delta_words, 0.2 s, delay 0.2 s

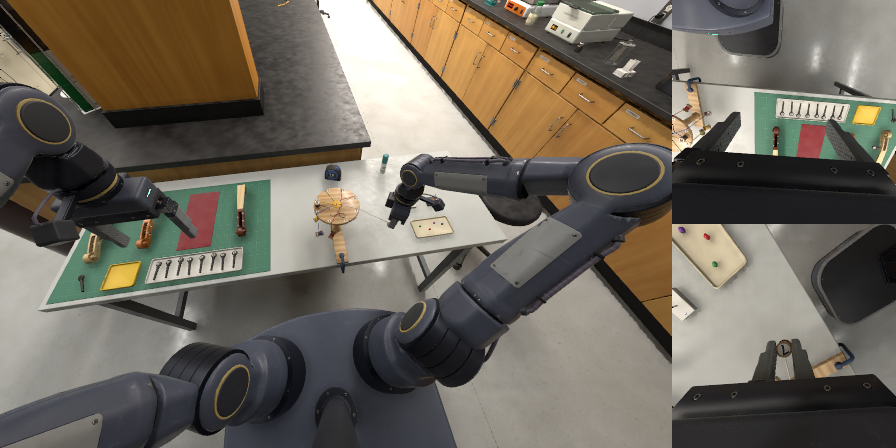R 186 605 410, -7 100 2, -36 -1 -93, 19. L -330 355 210, 0 100 0, -99 0 -16, 110. Camera 732, 0 83 55, 100 0 0

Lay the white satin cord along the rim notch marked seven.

R left 52 down 65 away 11 tipaway 3 tipleft 13 close 5 L right 0
